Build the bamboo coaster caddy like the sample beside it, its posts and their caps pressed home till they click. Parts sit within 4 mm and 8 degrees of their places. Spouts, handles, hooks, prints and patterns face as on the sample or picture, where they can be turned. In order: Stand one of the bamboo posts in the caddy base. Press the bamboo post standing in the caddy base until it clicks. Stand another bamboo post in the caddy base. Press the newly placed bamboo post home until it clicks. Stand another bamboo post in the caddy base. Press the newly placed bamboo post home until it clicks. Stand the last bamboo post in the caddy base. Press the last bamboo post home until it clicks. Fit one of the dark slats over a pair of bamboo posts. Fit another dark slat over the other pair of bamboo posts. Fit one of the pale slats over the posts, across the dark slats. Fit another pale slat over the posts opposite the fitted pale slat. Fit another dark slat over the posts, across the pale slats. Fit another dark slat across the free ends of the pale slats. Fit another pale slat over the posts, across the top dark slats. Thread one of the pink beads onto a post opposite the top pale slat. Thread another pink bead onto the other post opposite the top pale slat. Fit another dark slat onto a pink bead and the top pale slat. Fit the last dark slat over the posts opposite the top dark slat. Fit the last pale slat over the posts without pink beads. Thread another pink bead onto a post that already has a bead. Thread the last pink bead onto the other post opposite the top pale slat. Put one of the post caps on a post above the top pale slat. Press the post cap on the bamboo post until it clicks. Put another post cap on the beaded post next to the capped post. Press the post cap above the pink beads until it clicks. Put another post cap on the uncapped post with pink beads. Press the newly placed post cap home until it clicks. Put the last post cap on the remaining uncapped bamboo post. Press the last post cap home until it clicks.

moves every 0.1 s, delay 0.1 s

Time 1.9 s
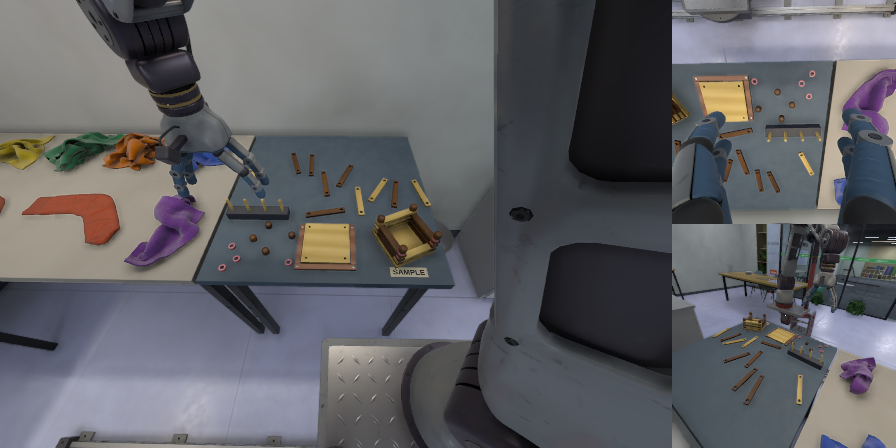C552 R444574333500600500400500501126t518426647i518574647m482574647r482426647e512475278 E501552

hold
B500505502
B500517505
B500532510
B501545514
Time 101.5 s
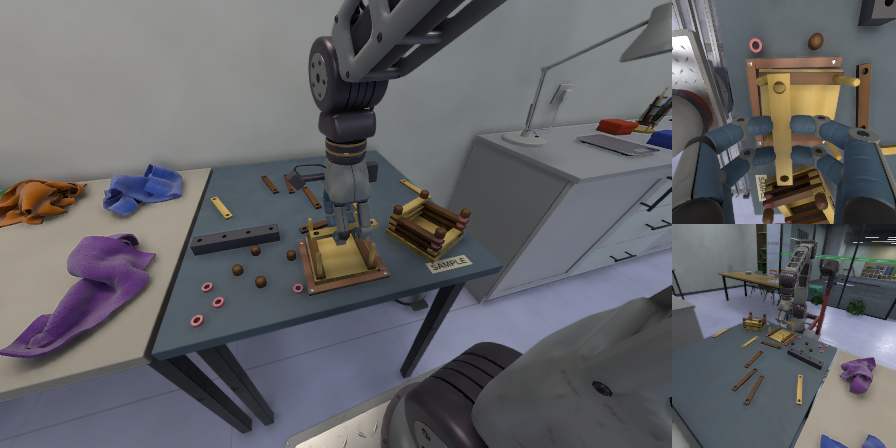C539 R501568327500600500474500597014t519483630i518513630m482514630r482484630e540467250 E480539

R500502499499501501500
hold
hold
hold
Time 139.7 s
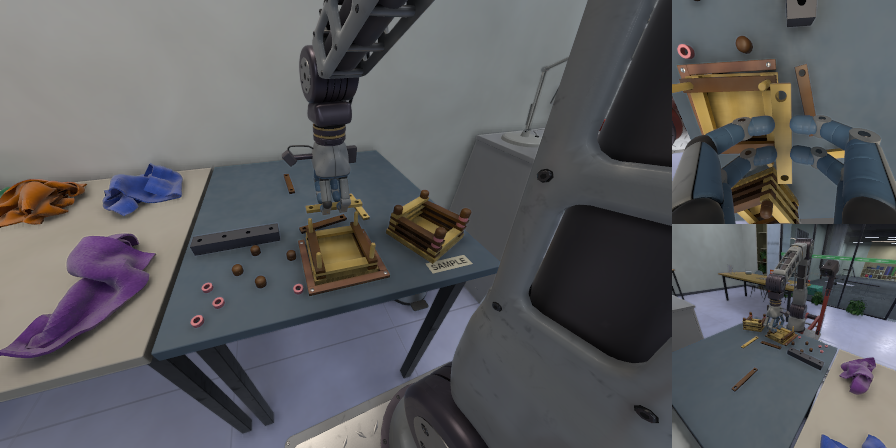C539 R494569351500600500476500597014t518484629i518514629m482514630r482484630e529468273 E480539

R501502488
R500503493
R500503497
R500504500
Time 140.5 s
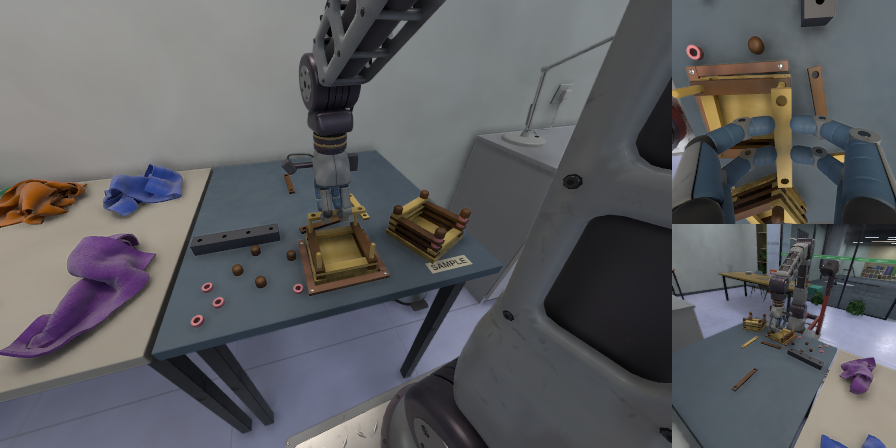C539 R495571347500600500476500597014t518484629i518514629m482514629r482484629e531467270 E480539

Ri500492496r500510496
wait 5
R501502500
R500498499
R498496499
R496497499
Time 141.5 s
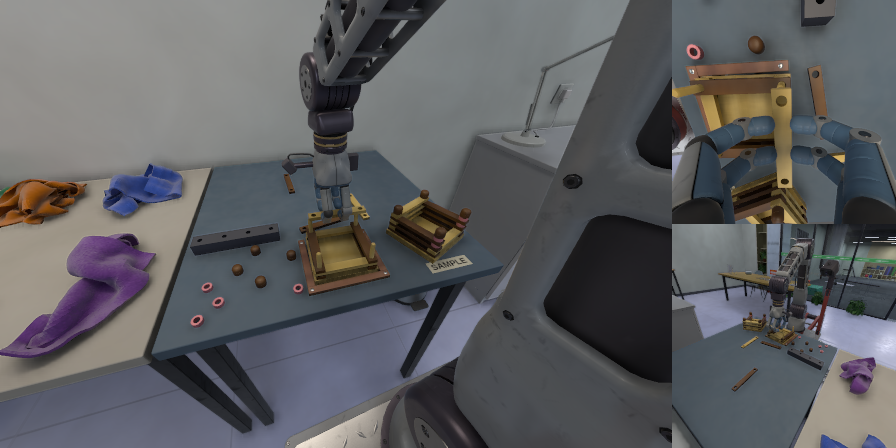C539 R495571347500600500476500597014t518484629i518514629m482514630r482484630e531467270 E480539

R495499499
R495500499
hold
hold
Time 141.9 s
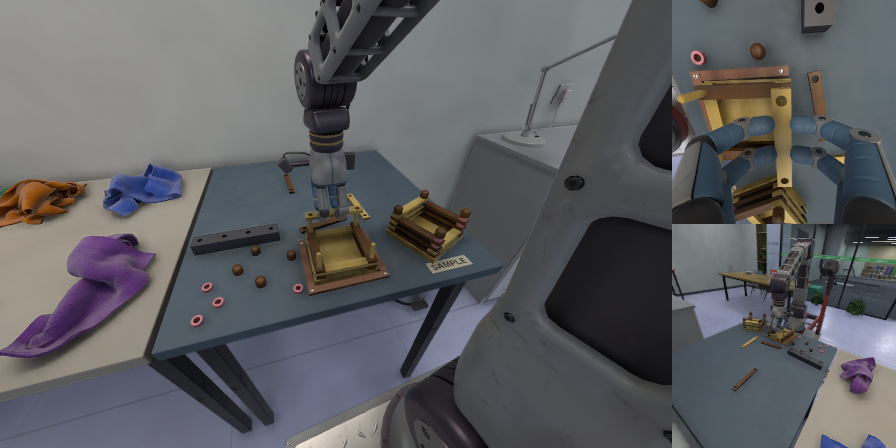C539 R493570346500600500476500597014t518484630i518514629m482514630r482484630e530467270 E480539

hold
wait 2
R500502500
R500505499
R500507499
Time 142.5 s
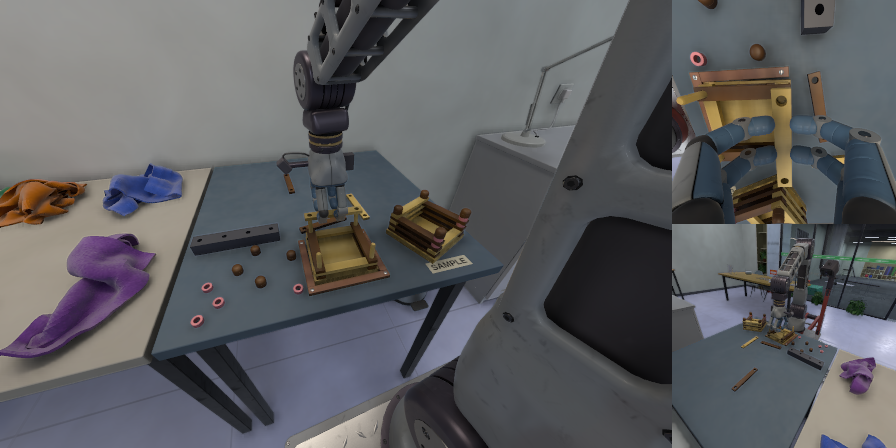C539 R493571347500600500476500597014t518484630i518514629m482514630r482484630e530467270 E480539

R500507500
R500505500
hold
hold
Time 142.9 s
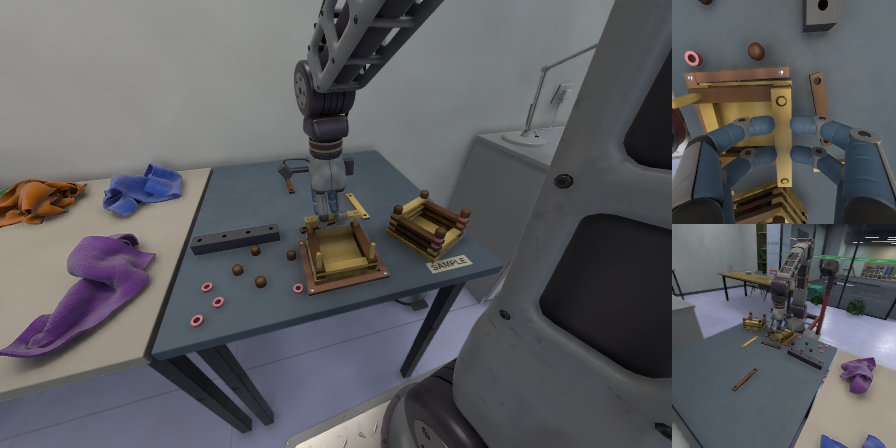C539 R493573346500600500476500597014t518484630i518514629m482514630r482484630e530467271 E480539

R500507500i500494498m500494497r500508496
R500514500t500501499i500498499m500498499r500503499
R500515500t500499500i500501500m500501500r500499500
R500511500
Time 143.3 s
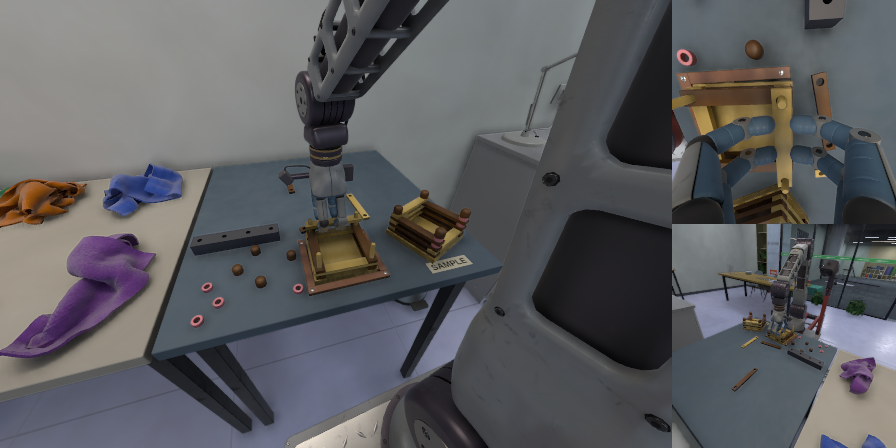C539 R493577346500600500476500597014t518484630i518514630m482514630r482484630e529468273 E480539

R500507500t500498500r500498500
R500504500t500497500i500504500m500504500r500496500
R500502500t500495501i500507501m500507501r500494501
hold
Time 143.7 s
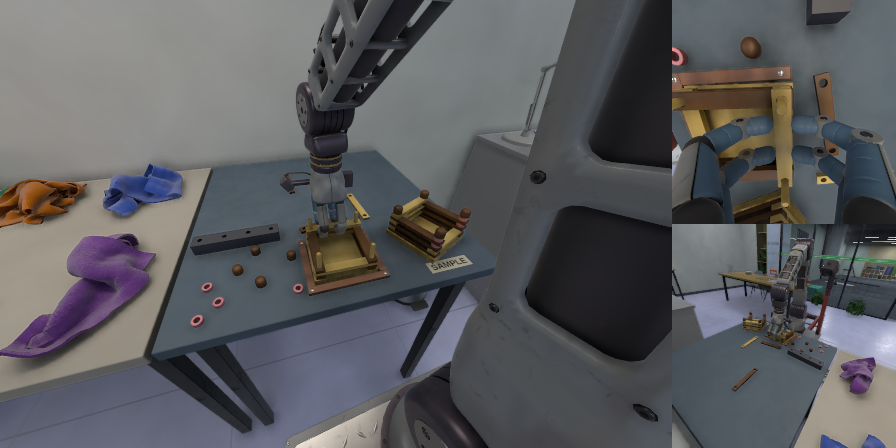C539 R493580346500600500476500597019t518481630i518516629m482516630r482482630e528468274 E480539

hold
Rr500499500
hold
R500498500t500497500i500504500m500504500r500497500
R500496500t500493500i500507500m500507500r500493500
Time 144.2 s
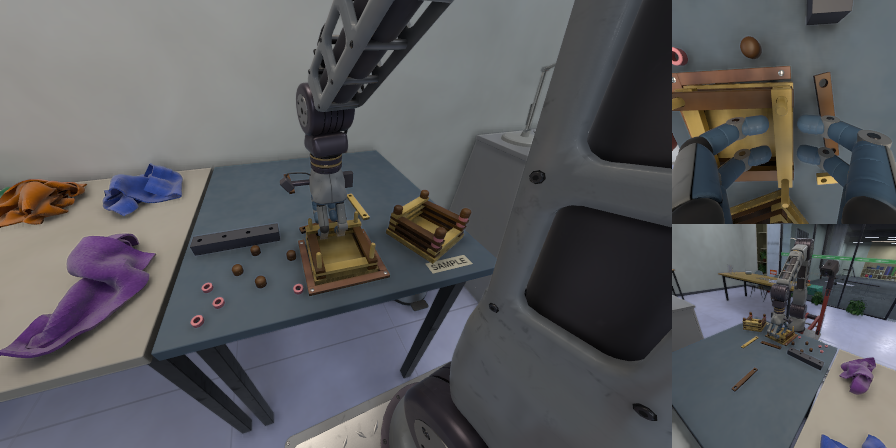C539 R493580346500600500476500597027t518478630i518521630m482521631r482478631e528468274 E480539

R500489500t500492500i500509500m500509500r500492500
R499481500
R496471496500501500500
R490468491500502500500m500501500
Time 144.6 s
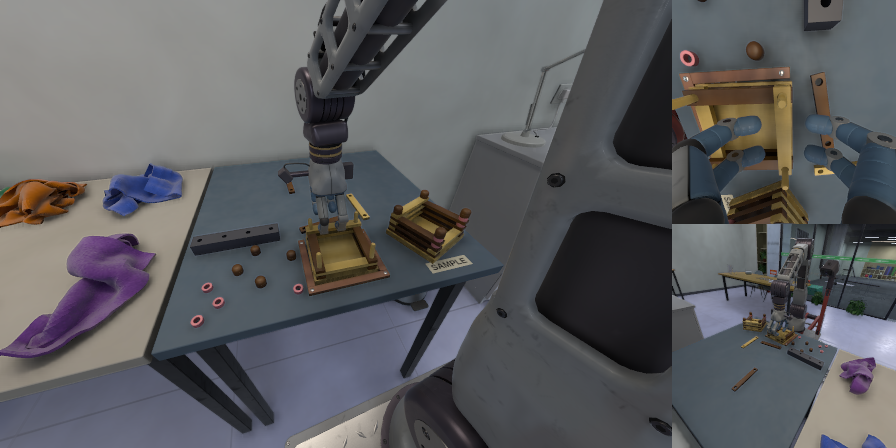C539 R492574346500600500477500597044t518470630i518530630m482530631r482470631e529467272 E480539

R479482480500502500500
R468500470500502500500
R464512465499503500500
R463516465499503500500
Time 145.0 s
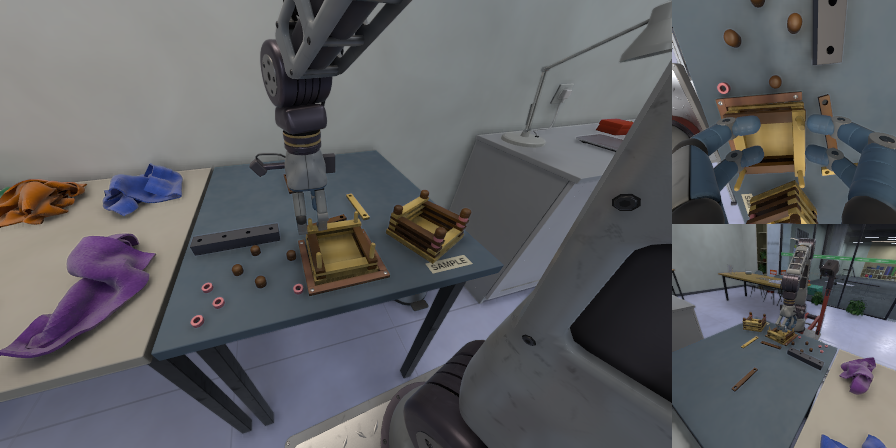C539 R482568336500600500480500598045t518469630i518531630m482531631r482470631e531467266 E480539

R463519465500503500500
R463519465500503501500
R463519465499503501500
R463519465499503501500
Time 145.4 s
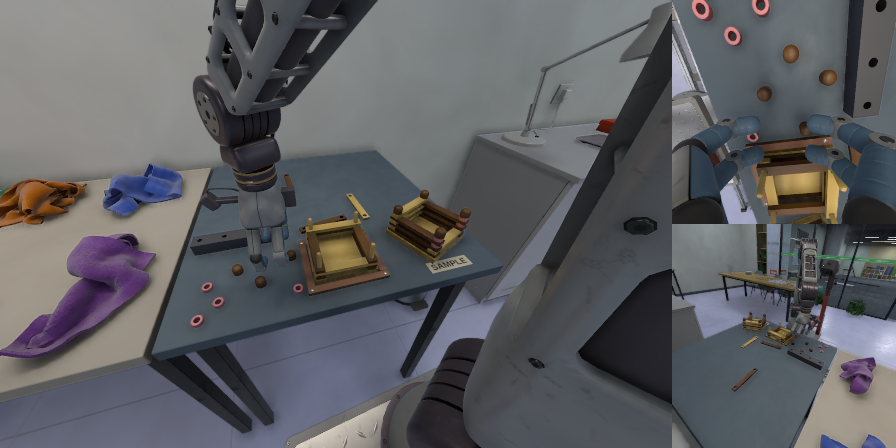C539 R466576321500600500485500599045t518470630i518531630m482531631r482470631e528467266 E480539

R464518466500503501500
R466517469500503501500
R474513476
R484508485499501500500
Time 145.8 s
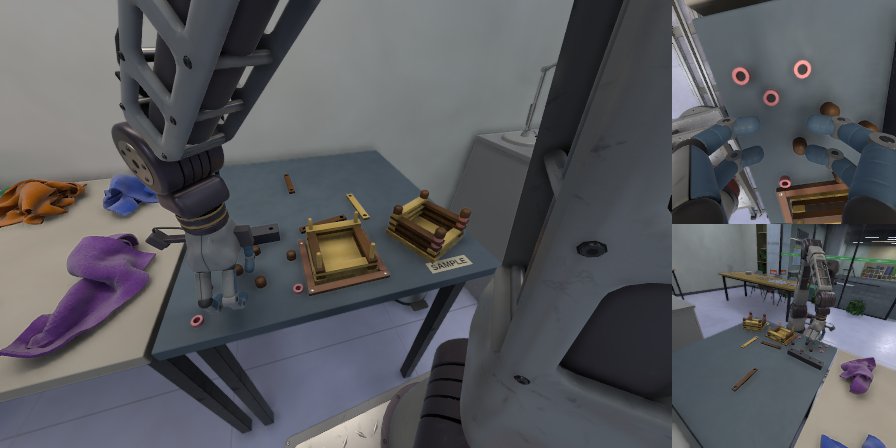C539 R451584307500600500489500599045t518470630i518531630m482530631r482470631e520468268 E480539

R493503493
hold
R500500500500500501500
hold
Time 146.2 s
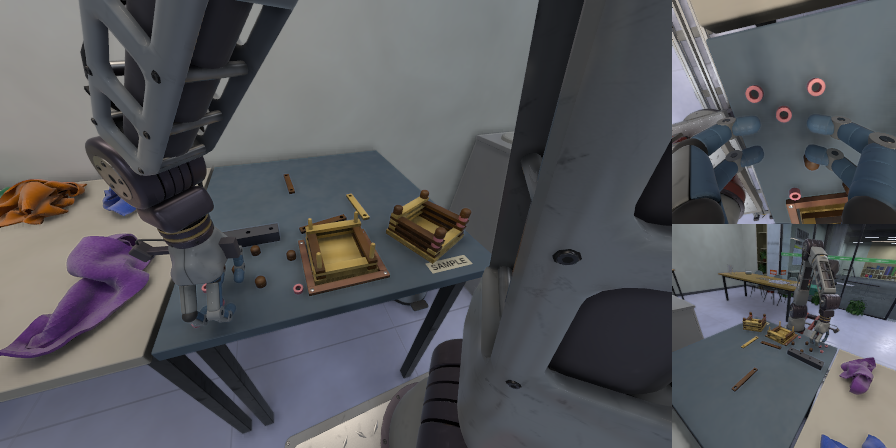C539 R448585304500600500489500599045t518470630i518531630m482531631r482470631e517469268 E480539

hold
hold
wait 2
R500508500t500503500i500498500m500498500r500502500
R500516500t500507500i500495500m500495500r500506500
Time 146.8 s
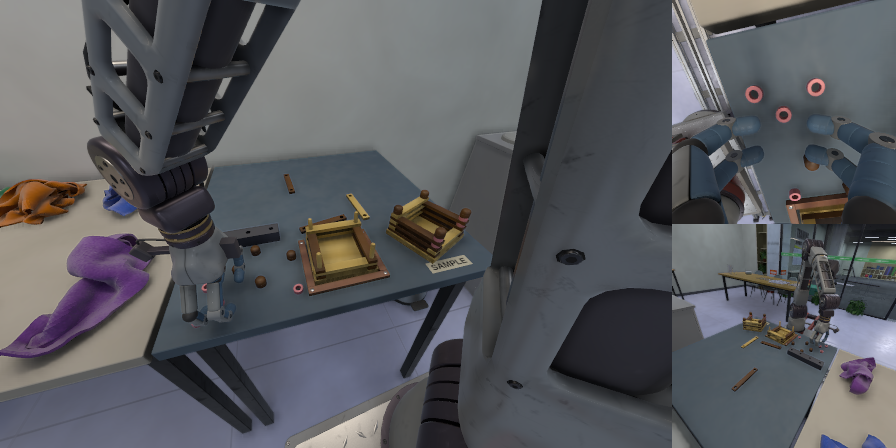C539 R448585304499600500489500599045t518470630i518531630m482530631r482470631e517469268 E480539

R500516500t500510500i500492500m500491500r500509500
R500511500t500511500i500489500m500489500r500511500
R500506500t500508500i500488500m500488500r500511500
R500502500t500506500i500493500m500495500r500505500
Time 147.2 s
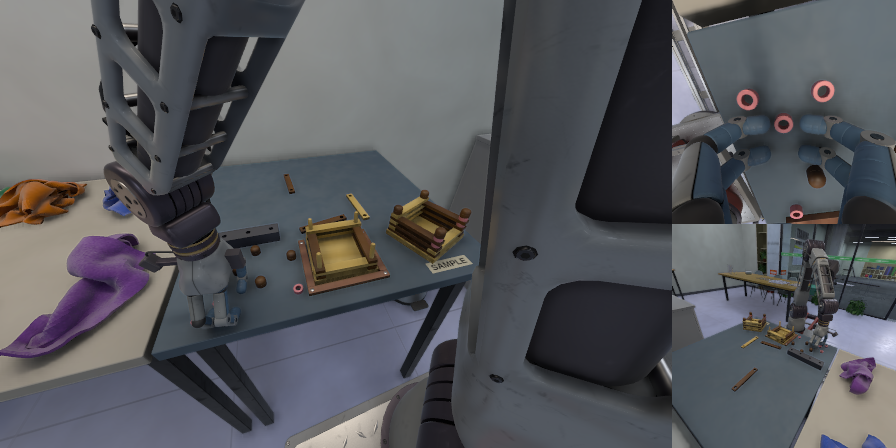C539 R448591304500600500489500599025t518481630i518522630m482521630r482479630e513469270 E480539

R500502500t500504500i500495500m500495500r500505500
Rt500494500i500498500m500498500r500502500
Rt500495499i500495498m500495498r500505498
Rt500497498i500494497m500495497r500505497
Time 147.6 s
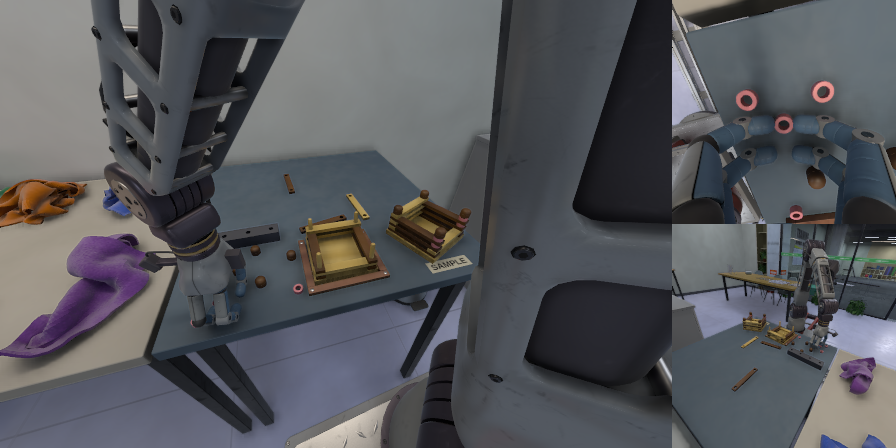C539 R448591304500600500489500599018t518482630i518516630m482515630r482485630e513469270 E480539

Rt500503498i500493497m500493497r500507497
Rt500504500r500506499
Rt500504500i500495499m500496500
Rt500504500i500495499m500497500r500503500
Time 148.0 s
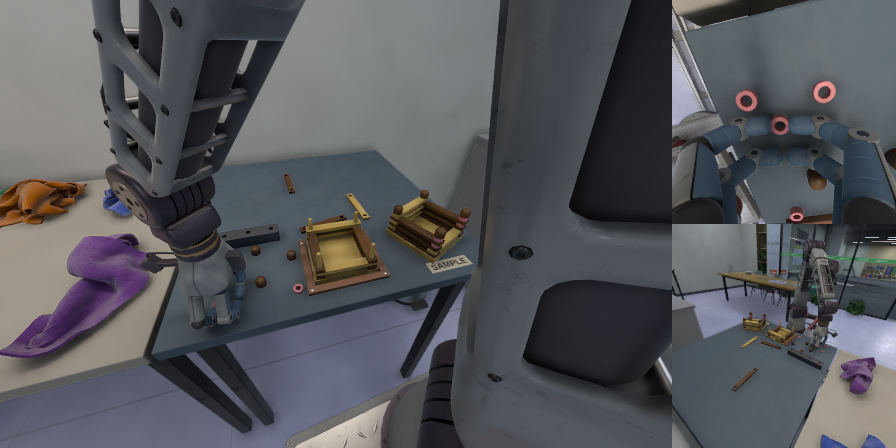C539 R448592304500600500489500599015t518481629i518512629m482509627r482492628e513470270 E480539

R500499500t500505499i500494499m500497500r500502500
R500496500i500493498m500497500r500502500
R502489501500498500500t500505499r500503500
R504481502500495500500
